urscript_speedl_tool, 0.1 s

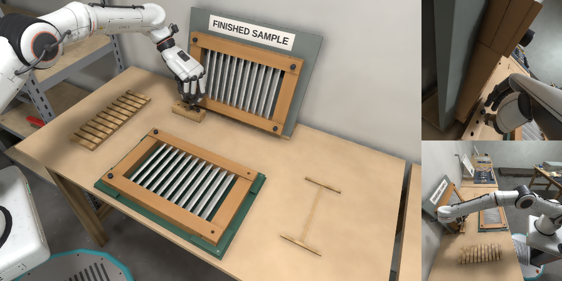R -80 650 862, -6 99 -10, 88 1 -47, 15, tips 21 48 176, 34 85 178, 8 85 178, -14 57 94, -30 55 85. Base. Camera 736, 0 71 70, 100 0 0

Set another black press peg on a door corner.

speedl(in_tool([0.001, 0.000, -0.004, 0.00, 0.00, 0.00]), a=5)
rq_move(226)
set_thumb([0.000, 0.000, 0.000])
set_index([0.000, 0.000, 0.000])
set_middle([0.000, 0.000, 0.000])
set_ring([0.000, 0.000, 0.000])
set_little([0.000, 0.000, 0.000])
set_base([0.000, 0.000, 0.00])
